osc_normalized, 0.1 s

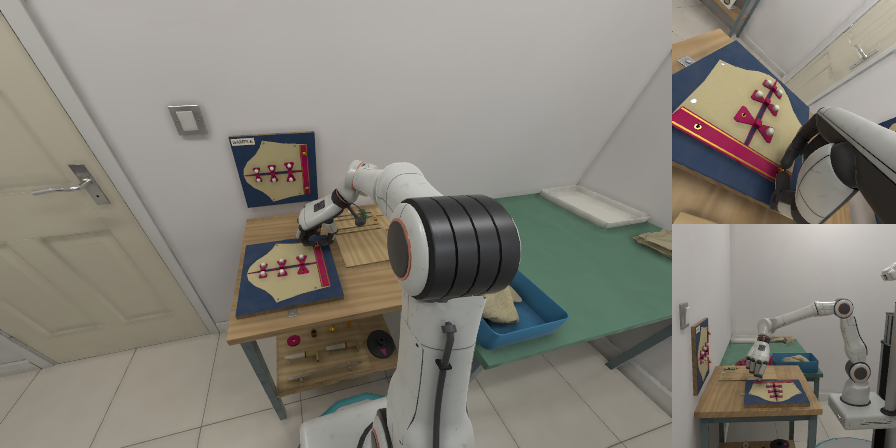R 606 62 30, 17 -2 -98, 16 99 0, 0, tips 24 53 155, 26 81 157, 9 65 88, -14 62 79, -31 59 72. Base. Head -14 37. Camera 26 136 553, 78 -19 -60, -24 -97 0

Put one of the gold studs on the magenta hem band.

[0.002, 0.001, -0.009, 0.000, 0.000, 0.000, 1.00, 0.000, 0.000, 0.000, 0.000, 0.000, 0.000, 0.000, 0.000, 0.000, 0.000, 0.000, 0.000, 0.000, 0.000, 0.000, 0.000, 0.000, 0.000, 0.000, 0.000]
